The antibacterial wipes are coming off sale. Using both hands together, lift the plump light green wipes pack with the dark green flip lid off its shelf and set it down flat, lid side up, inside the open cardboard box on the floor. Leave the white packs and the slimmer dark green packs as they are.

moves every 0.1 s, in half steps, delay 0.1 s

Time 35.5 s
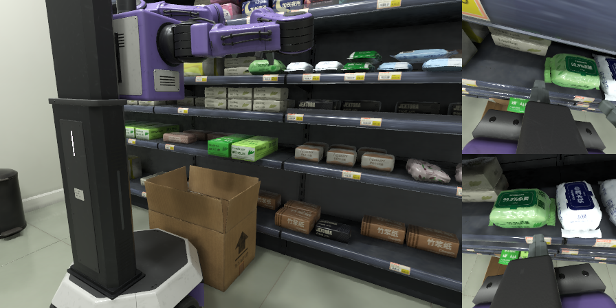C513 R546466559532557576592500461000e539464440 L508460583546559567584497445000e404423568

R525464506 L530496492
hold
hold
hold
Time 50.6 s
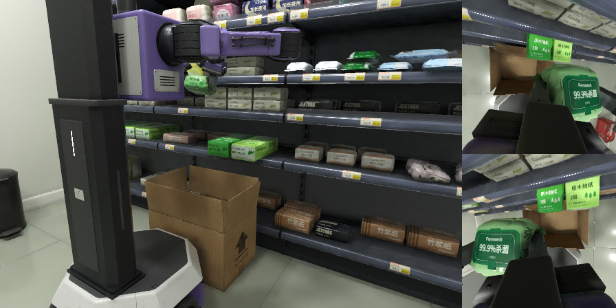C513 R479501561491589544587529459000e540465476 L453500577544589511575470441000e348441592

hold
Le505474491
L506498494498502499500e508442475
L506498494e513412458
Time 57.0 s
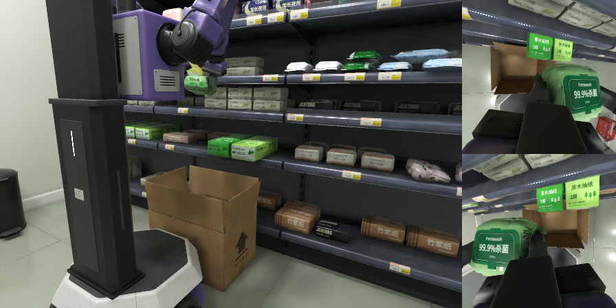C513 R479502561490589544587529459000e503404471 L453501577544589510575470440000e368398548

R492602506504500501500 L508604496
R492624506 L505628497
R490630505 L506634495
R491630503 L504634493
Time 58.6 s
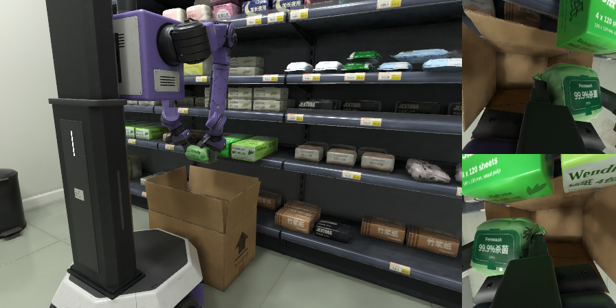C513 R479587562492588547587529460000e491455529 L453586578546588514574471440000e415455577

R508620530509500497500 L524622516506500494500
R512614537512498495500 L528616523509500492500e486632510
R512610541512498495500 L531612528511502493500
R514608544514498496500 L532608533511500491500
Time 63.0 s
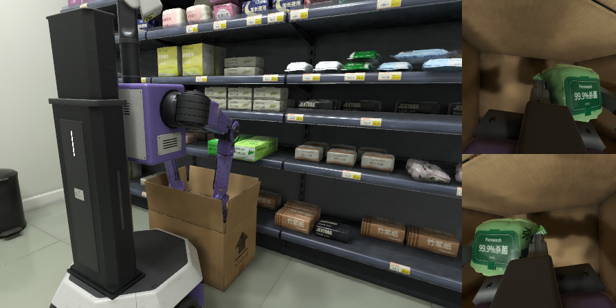C513 R485670570497584554588528462000e494542525 L458670587550584521573472438000e411542576

R491550510e500554500 L509552492e501554498
R491548508e500552500 L511550493e501554498
R491546508e500552500 L511548493e501552498
R489546507e500550500 L510548495e501552498
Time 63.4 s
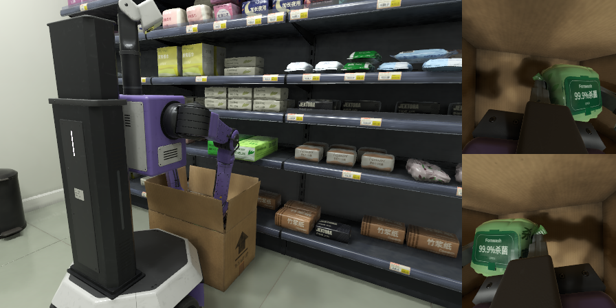C513 R485679570497584554588528462000e494550525 L458679587550584521573472438000e411551576

R489544507e500550500 L508546494e500550500
R489544507e500548500 L508546494e502550501
R489546507e500550500 L511548493e503552499
R489548507e500552500 L511550493e503554499
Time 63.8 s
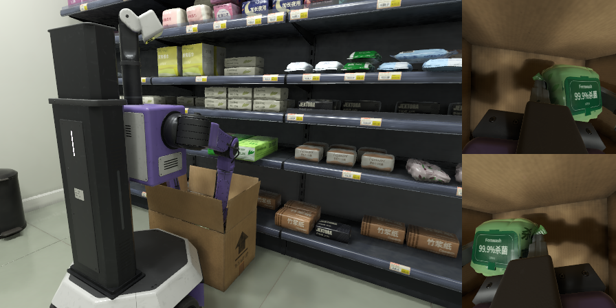C513 R485687570497584554588528462000e494558525 L458687587550584521573472438000e411559576

R489550507e500554500 L511550493e503554499
R489550507e500556500 L509552492e501556498
R489548509e500552500 L511550493e501554498
R491548510e500552500 L511550493e501554498
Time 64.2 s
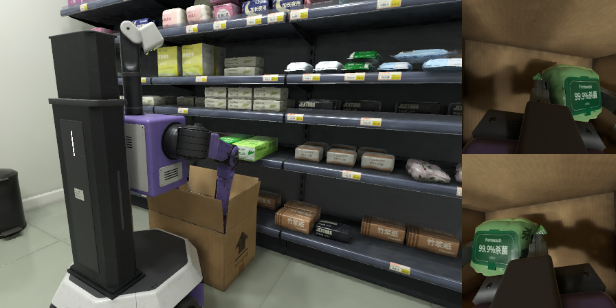C513 R485696570497584554588528462000e494567525 L458695587550584521573472438000e411567576

R491548508e500554500 L510550495e501554498
R489546507e500552500 L508548494e503552499
R489546507e500550500 L508548494e501552498
R489544507e500550500 L511546493e503550499
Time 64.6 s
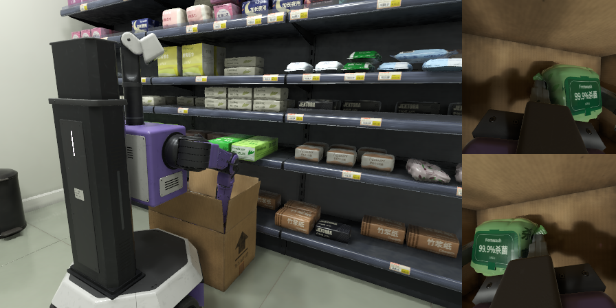C513 R485704570497584554588528462000e494575525 L458704587550584521573472438000e411576576

R489542507e499546502 L511544493e502548501
R489538507e501542504 L511540493e504542501
R491530510e501534504 L511532493e504534501
R491522510e501526503 L511522493e504526501
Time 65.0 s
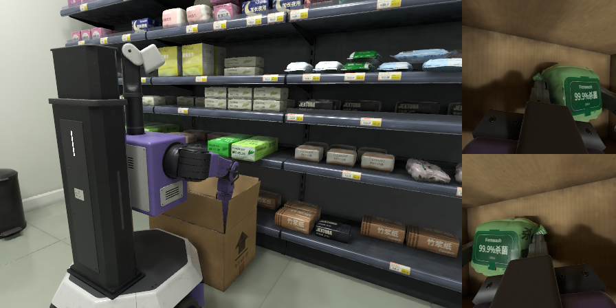C513 R485711570497584554588528462000e494582526 L458711587550584521573472438000e412583577

R489512507e499516502 L510512495
Re500510500 L508506494
R489502507502498501500
hold
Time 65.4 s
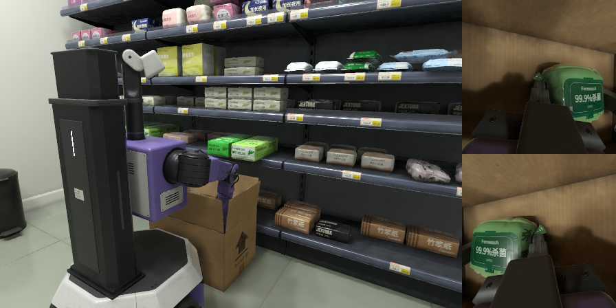C513 R485713570497584554588528462000e494584526 L458712587550584521573472438000e412584577

hold
hold
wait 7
R507498498499502497500 L492500504503498503500
R523500488496506492500 L477500514506496508500
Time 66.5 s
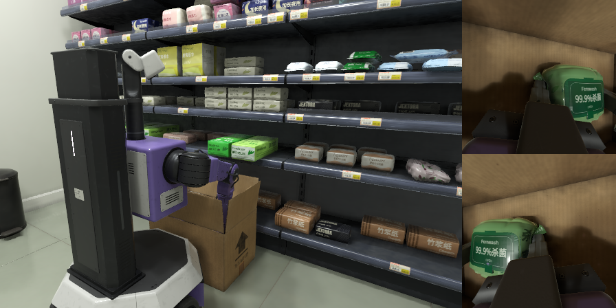C513 R485713570497584554589528463000e494584526 L458712587550584521573472438000e412584577

R533500481493506489500 L466500521507494511500
R536496480493506489500 L464496522507492513500
R528478484494506492500e504470508 L471478518e507470504
R518454491497504495500e517450507 L482454511e502450513
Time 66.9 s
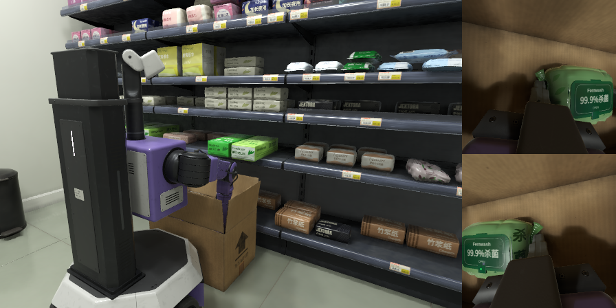C513 R490712567503586551589522459000e493582527 L453712590545586526576478439000e414582576

R508426496e519426508 L492426506e499426523
R503412499 L497412501
R500430500 L500430500
R500460500
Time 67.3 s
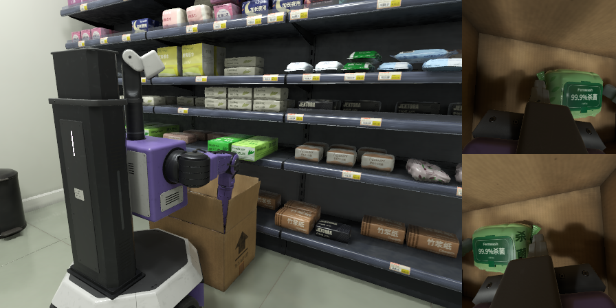C513 R491701566505586551588520458000e495569529 L452701591543586527577480440000e414569579

L500486500
R500496500
hold
hold
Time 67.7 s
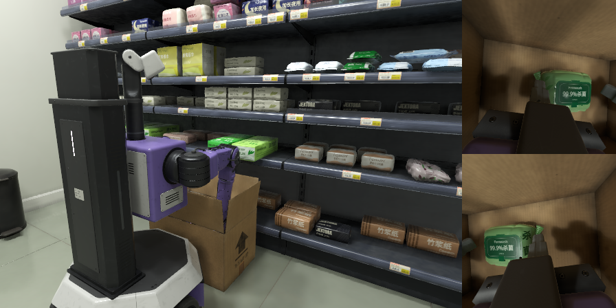C513 R491698566505586551588520458000e495567529 L452698591543586527577480440000e414568579

R500498500 L500498500
R500492500e500492500 L500492500e500492500
R500482500e500482500 L500482500e500482500
R500470500e500470500 L500470500e500470500
R500458500e500458500 L500458500e500458500
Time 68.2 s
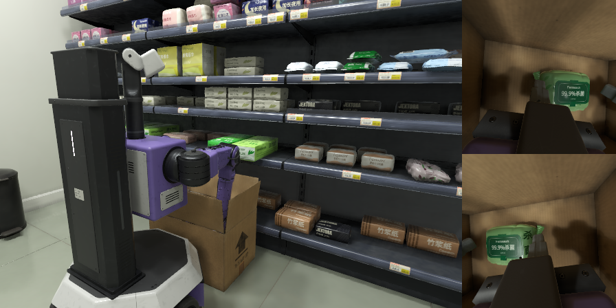C513 R491695566505586551588520458000e495565529 L452695591543586527577480440000e414565579

R500448500e500448500 L500448500e500448500
R500436500e500438500 L500436500e500438500
R500430500e500432500 L500430500e500432500
R500432500e500432500 L500432500e500432500
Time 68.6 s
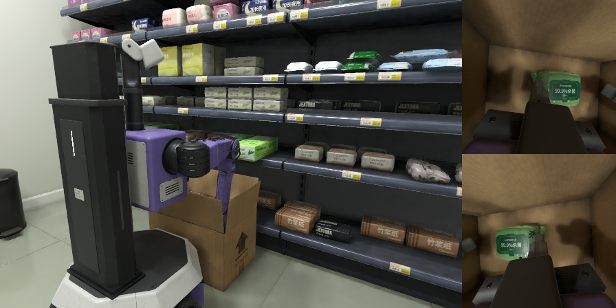C513 R491686566505586551588520458000e495555529 L452686591543586527577480440000e414555579

R500438500e500438500 L500438500e500438500
R500440500e500440500 L500440500e500440500
R500440500e500440500 L500440500e500440500
R500440500e500440500 L500440500e500440500
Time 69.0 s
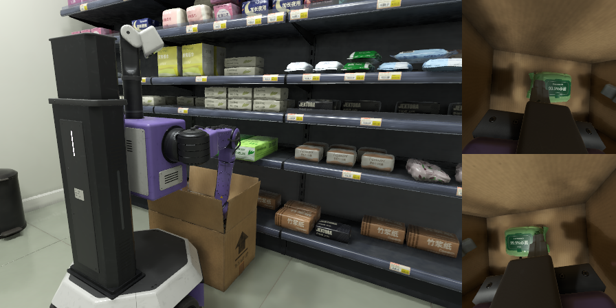C513 R491675566505586551588520458000e495545529 L452675591543586527577480440000e414545579

R500440500e500440500 L500440500e500440500
R500440500e500440500 L500440500e500440500
R500442500e500442500 L500442500e500442500
R500446500e500446500 L500446500e500446500
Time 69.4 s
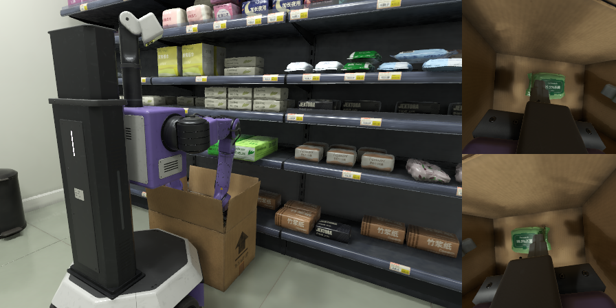C513 R491666566505586551588520458000e495535529 L452665591543586527577480440000e414535579

R500450500e500450500 L500448500e500450500
R500446500e500448500 L500446500e500446500
R500444500e500444500 L500444500e500444500
R500446500e500446500 L500446500e500446500
